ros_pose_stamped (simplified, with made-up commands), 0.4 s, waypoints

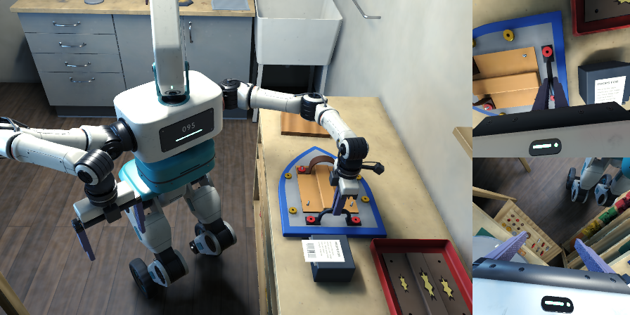R 360 -360 1005, 0 0 -100, 0 100 0, 128. L 577 275 885, 0 1 -100, 79 -62 0, 12. Base. Camera 1010 -504 1829, -58 47 -66, 62 79 2
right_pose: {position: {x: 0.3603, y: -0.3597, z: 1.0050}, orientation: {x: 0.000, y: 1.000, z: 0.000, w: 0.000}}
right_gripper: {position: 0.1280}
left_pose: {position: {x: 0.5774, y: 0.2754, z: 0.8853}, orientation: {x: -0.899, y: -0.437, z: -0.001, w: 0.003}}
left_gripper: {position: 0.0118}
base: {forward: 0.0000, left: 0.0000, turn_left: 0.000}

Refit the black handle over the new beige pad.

left_pose: {position: {x: 0.5735, y: 0.2790, z: 0.9176}, orientation: {x: -0.900, y: -0.437, z: -0.002, w: -0.001}}
left_gripper: {position: 0.0000}
